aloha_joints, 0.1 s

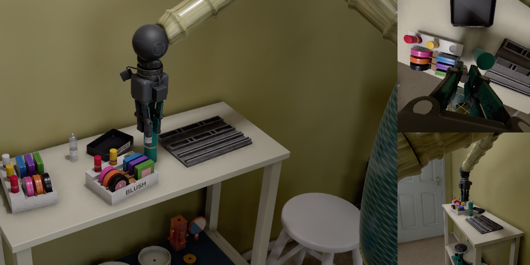R joints 117 16 54 95 117 64 80, 755 37 142, 0 0 -100, -28 -96 0, 14. Torso joints 608. Base. Camera -5 1143 953, 41 -75 -52, -85 -52 6
[2.050, 0.285, 0.951, 1.649, 2.047, 1.113, 1.393, 0.13, 0.608, 0.000, 0.000, 0.000]

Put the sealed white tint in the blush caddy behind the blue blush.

[2.033, 0.226, 0.927, 1.559, 2.089, 1.103, 1.589, 0.09, 0.608, 0.000, 0.000, 0.000]
